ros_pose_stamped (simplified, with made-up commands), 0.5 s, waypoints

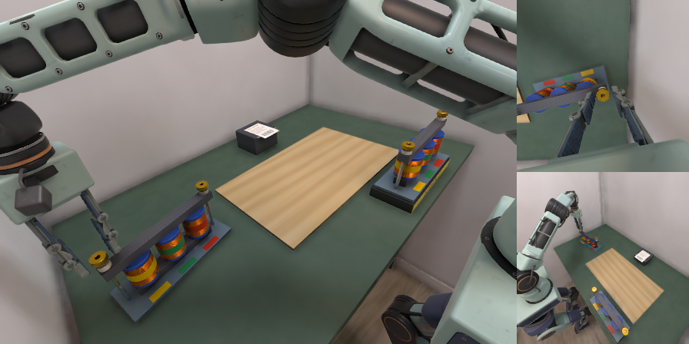R 525 430 958, -1 0 -100, -20 98 0, 40. Base. Camera 130 384 1276, 64 -52 -57, -68 -73 -9
pose: {position: {x: 0.5248, y: 0.4304, z: 0.9580}, orientation: {x: 0.098, y: -0.995, z: -0.002, w: 0.003}}
gripper: {position: 0.0403}
base: {forward: 0.0000, left: 0.0000, turn_left: 0.000}

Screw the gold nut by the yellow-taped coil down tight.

pose: {position: {x: 0.5244, y: 0.4304, z: 0.9580}, orientation: {x: 0.101, y: -0.995, z: -0.001, w: 0.003}}
gripper: {position: 0.0171}
base: {forward: -0.0001, left: 0.0000, turn_left: 0.000}
